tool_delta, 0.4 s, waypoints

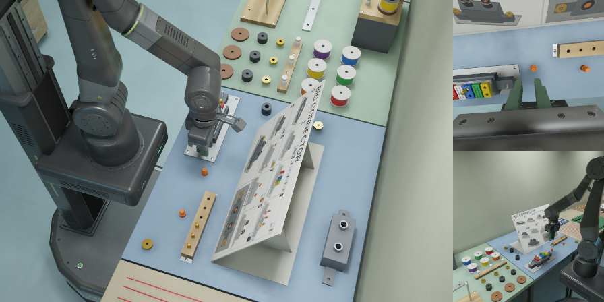R -51 1078 732, 0 100 1, -32 1 -95, 19. Base. Camera 1188, 0 83 56, 100 0 0

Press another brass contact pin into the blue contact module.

R532657527499500499500 B500500500
